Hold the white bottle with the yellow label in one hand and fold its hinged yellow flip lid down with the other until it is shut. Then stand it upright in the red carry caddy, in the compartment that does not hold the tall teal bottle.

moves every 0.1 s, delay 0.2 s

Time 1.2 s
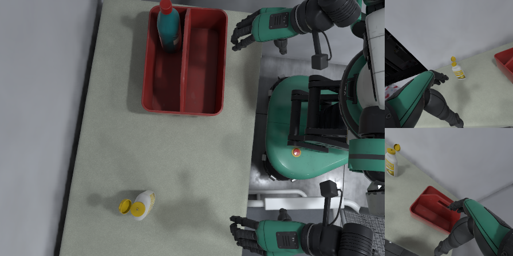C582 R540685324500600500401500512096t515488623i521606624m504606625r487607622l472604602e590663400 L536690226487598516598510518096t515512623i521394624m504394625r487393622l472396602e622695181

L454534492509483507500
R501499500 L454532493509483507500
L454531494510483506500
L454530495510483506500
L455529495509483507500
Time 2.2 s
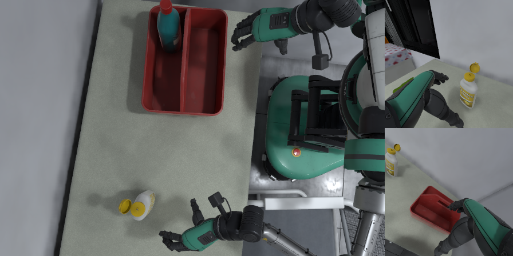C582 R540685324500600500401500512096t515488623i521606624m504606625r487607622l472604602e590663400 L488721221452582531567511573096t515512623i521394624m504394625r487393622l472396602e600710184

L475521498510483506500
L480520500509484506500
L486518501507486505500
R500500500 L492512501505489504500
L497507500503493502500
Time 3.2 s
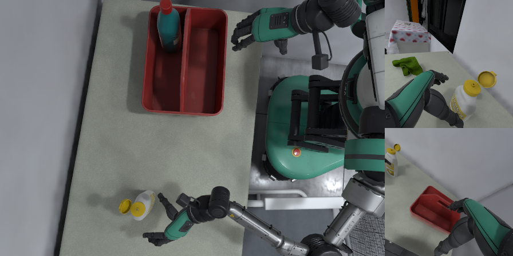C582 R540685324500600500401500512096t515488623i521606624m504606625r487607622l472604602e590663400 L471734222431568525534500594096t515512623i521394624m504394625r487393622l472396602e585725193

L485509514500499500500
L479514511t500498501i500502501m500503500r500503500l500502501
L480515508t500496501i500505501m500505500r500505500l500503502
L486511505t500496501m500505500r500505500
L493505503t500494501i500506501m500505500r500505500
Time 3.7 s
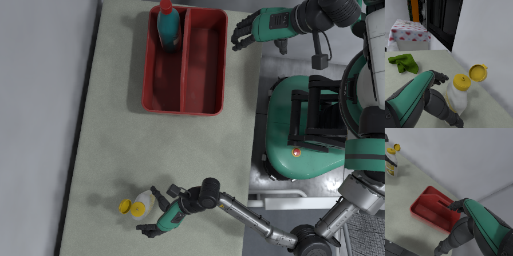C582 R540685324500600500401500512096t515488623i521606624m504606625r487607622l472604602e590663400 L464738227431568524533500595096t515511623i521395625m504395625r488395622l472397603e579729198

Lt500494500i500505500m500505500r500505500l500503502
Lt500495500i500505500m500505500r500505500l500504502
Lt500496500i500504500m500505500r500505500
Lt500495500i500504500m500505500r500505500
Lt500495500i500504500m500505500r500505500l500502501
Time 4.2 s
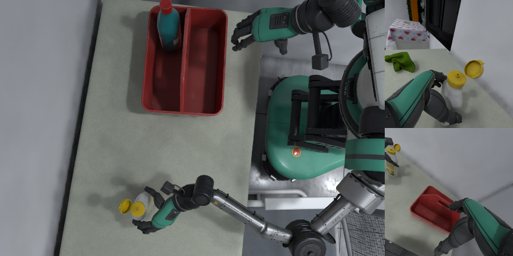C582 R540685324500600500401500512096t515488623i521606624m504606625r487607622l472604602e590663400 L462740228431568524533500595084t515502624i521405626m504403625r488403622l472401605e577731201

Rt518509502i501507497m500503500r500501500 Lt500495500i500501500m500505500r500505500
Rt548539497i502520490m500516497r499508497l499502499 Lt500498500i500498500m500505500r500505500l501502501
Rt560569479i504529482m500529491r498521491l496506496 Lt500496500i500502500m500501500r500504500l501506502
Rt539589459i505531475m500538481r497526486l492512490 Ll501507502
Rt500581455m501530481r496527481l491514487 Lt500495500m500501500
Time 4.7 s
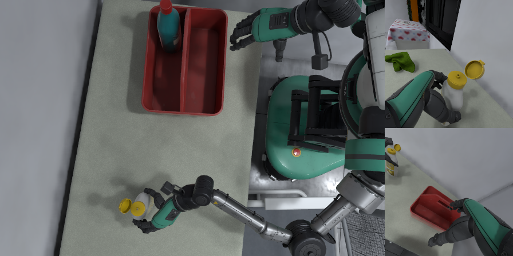C582 R540685324500600500401500512094t548507624i522617619m504616624r487611620l471605602e590663400 L462740228431568524533500595076t515498624i521406626m504408625r488411622l472404607e577731201

Rt482552469m501516488r497517486l492514486 Lm500502500r500501500l500502501
Rt483523487i500503496m500505495r498506495l495507493
Rt494503500i497493507m500493506r500498502 Li500503500m500503500
Rt494489509i491463523m499460520r501475516l499495504 Ll500501500
Rt487474512i492430525m500411506r504426512l505460517
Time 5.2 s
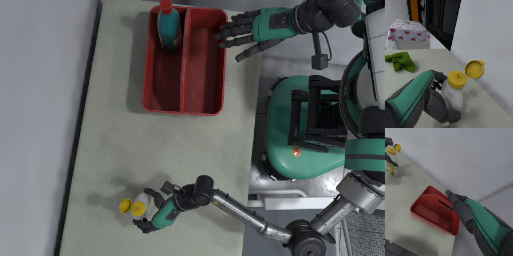C582 R540685324500600500401500512030t562600576i526639602m504651605r483641602l461620589e590663400 L462740228431568524533500595075t515497624i521407625m504407625r488413622l473410609e577731201

Rt474462508i495421515m502405469r506406477l514427499
Rt465457495i499444502m502436451r506428451l516428468 Lm500502500
Rt470459493i500471496m502478461r503470452l506457456
Rt472460492i500486497l504489472
Rt474459491i500490497m500499498r500500493l504500490
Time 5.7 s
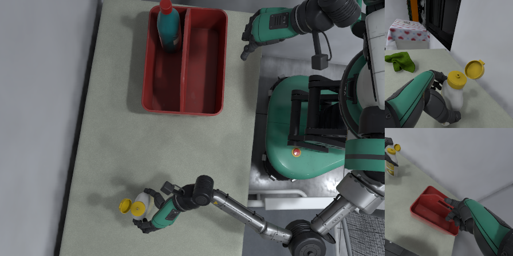C582 R540685324500600500401500512000t552587590i516562628m506545583r489541580l472541580e590663400 L462740228431568524533500595075t515498624i521408625m504407625r488413622l473411609e577731201

Rt474459490i499491498m500500499l501500496
Rt475459491m500500499 Lt500478500i500511501m500507500
Ri498494498 Lt502461495i499520500m500512499
Rt488463494i498498499 Lt503453491i499525499m500515498
Rt495489499 Lt503455491
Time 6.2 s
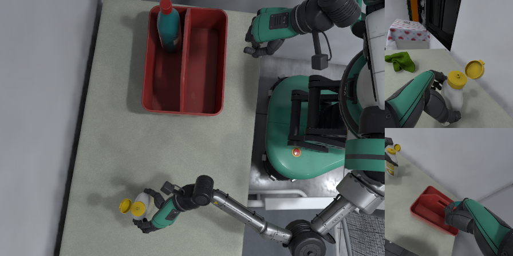C582 R540685324500600500401500512000t534566584i517550625m506544575r490540566l477538560e590663400 L462740228431568524533500595073t515496624i521408625m504407625r488413622l473411609e577731201

Rt496495499 Li500527498m500517498r500502500l500501500
Rt498498499
R494499496499498501500t499497499 L502494501500502500500t502456490m501517498l500501500
R486500492499495503500t499498499 L504487503500506500500
R480501489498493505500 L508481509500511500500
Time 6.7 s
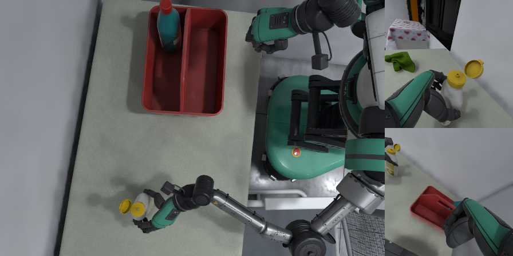C582 R540685324500600500401500512000t527545581i517548625m506544574r490540566l478538560e590663400 L462740228431568524533500594072t516494625i521408625m504407625r488414622l473412609e577731201

R478502488498492506500t499500499 L515478516500515501500t506455490r500506500e512488486
R477504487497491506500t498500500i498502500 L522478524500517501500e515487484
R477507486497491506500 L527480529500518501500e517488484
R477509487497491506500t498501500i499502501 L529484533500519500500t506455490i499527498r500503500e517489486
R478510487497491506500i499502501 L531489536500519500500e517489487
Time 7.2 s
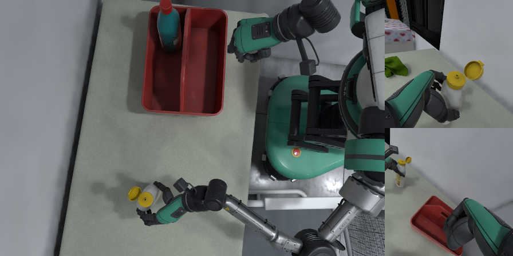C582 R528687317492600496400492498000t525543581i517547624m506544574r490540566l478538560e586666398 L469733237438568540554500584072t514494625i521408625m504407625r487415622l473412609e581727196

R479511487497491506500t498501499 L533491537500519500500
R480512487497492506500 L534494538500519500500t506455490r500501500
R482513487497492506500 L532496538501519500500
R483515488497491506500t499500500 L531499537501519500500
R484516488497491506500t499500500i500501500 L529501534500519500500
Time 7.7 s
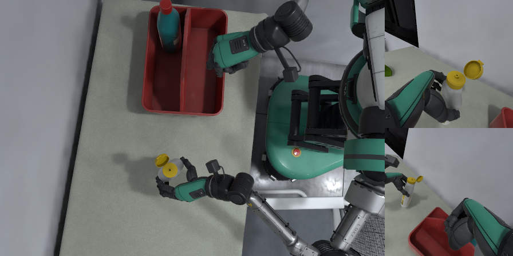C582 R516693310483598489403482483000t522544580i517547624m506544574r490540566l478538560e581672397 L487730256455568558579500561072t514494625i521408625m504407625r487416622l473412609e590722190

R485516488497491506500 L526503531500520500500
R488517486497491506500 L522506526501520500500
R489518486497491506500i500502501 L518508521501519500500
R492519486497490506500i500502501 L513510516500518500500
R494519487497491506500 L508509510500516500500
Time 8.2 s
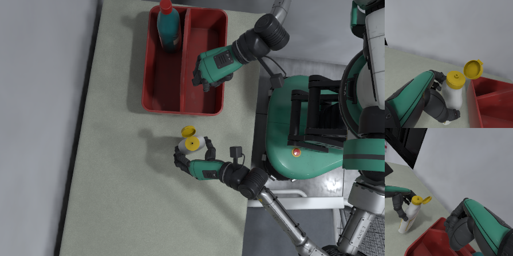C582 R507701302476595481410471468000t521544580i518546624m506544574r490540566l478538560e577679397 L501733273478568570595499530072t515494625i521408625m504407625r487416622l473412609e594720187

R497516490497492505500 L504507505500512500500
R499512492498493504500 L502503501501507501500
R501506495499496503500
hold
L501497500500500500500
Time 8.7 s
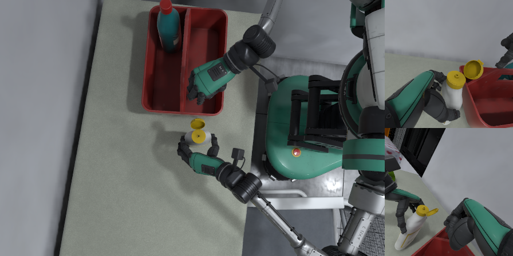C582 R504710296471592473418462457000t521544580i518548625m506544574r490540566l478538560e575687397 L505737277494568573600500509072t515494625i521408625m504407625r487416622l473412609e595720187

hold
hold
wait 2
R502499500
L502497500
hold
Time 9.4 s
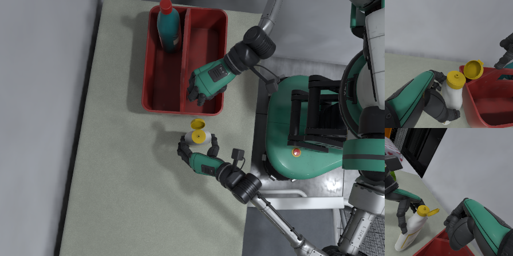C582 R504710296471592473419461457000t521544580i518548625m506544574r490540566l478538560e575687398 L505737277494568573600500509072t515494625i521408625m504407625r487416622l473412609e595720187

hold
hold
R501500491
R500501481
R500502474
R501501472
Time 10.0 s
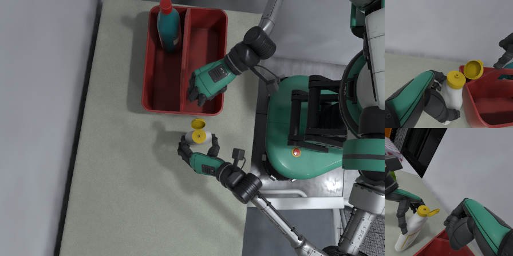C582 R505710295471592473419461457000t521544580i518548625m506544574r490540566l478538560e574687397 L505737277494568573600500509072t515494625i521408625m504407625r487416622l473412609e595720186

R502501472
R502501472
R501501472e494496476
R501502473e495495476 Lt506455490i499528498m500517498r501501500
R502505480 Le499498500
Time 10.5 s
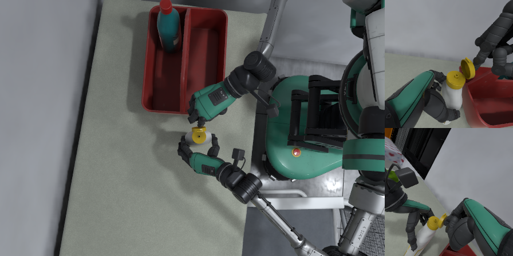C582 R505711280471592473418461457000t521544580i518548625m506544574r490540566l478538560e569686385 L505737277494568573600500509072t515494625i521408625m504407625r487416622l473412609e595720186

R502508489
R501509497
R501510501
R501511503i499500500
R500512503
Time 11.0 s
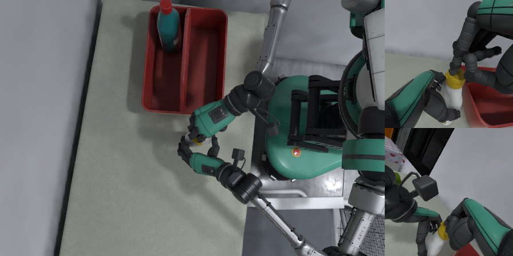C582 R505715271471592473419461457000t521544580i518548625m506544574r490540566l478538560e567686377 L505737277494568573600500509071t515494625i520408625m503407625r487416622l473412609e595720186

R500511502 L500494499
R500509502 Lt504455490i501526499m502515499r500503500
R500507502
hold
R500505502 Lr501505500
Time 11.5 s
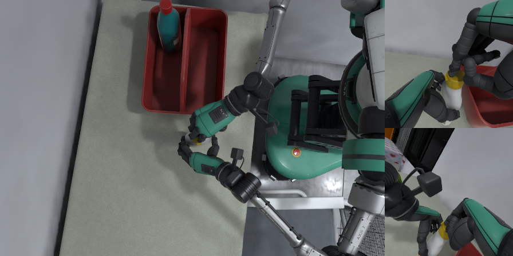C582 R505717272470591472419460457000t521544580i517549625m506544574r490540566l478538560e567687378 L505739277495568573600498509072t514494625i519408625m502407625r487415622l473412609e595720187

R500496503
R499484504
R498468508i500498499 L501492498
R498454512500500499500i500499500 L502495499
R497448517501501498500 L501490500t504455490r500503500
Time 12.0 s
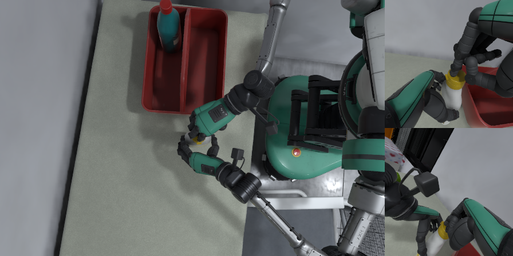C582 R505714272471592473419461457000t521544580i517548625m506544574r490540566l478538560e568686378 L505737277494568574600500509072t513494625i521408625m504407626r487415622l473412609e595720187

R495448522502501496500i500501501 L501484501
R494449526502501496500 L501477501500499500500
R494451529502501496500 L501473501500498500500r501505499
R493453532503501496500 L502469503500497500500
R492455533503501496500 L502467505500496500500
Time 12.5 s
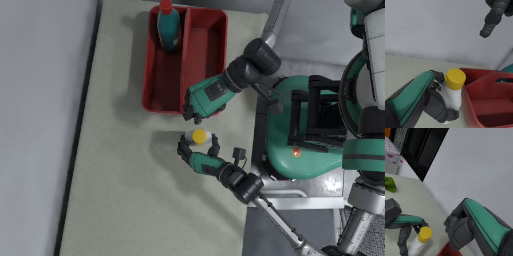C582 R502689282475593475416466457000t521544580i517547624m506544574r490540566l478538560e571677379 L505731277493568573600500509072t512494625i521408625m504406626r487415622l473412609e594719187

R492456534502501496500 L502463507500495500500
R492459534502501496500 L502459511501494500500t506455490m500516498r500504500e478499512
R494469527502501497500 L503455520501492500500e468498519
R497480517 L504454528500489500500
R499491508501501499500 L505460538500487499500
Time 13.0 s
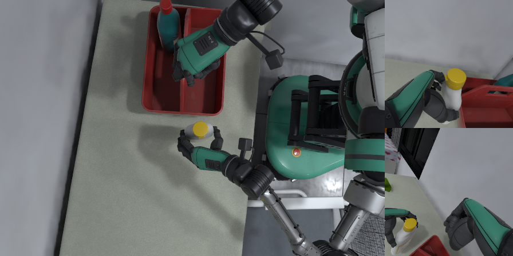C582 R498666299482596479413474457000t521544580i518546624m506544574r490540566l478538560e575669377 L506714280488568572598499517072t512494625i521408625m504407626r487415621l473412609e587720191

R500497503 L506469547500486500500
L507481553500485500500
L508491556500484500500
L508500555500484499500e467485556
L507506550500485499500e476487552
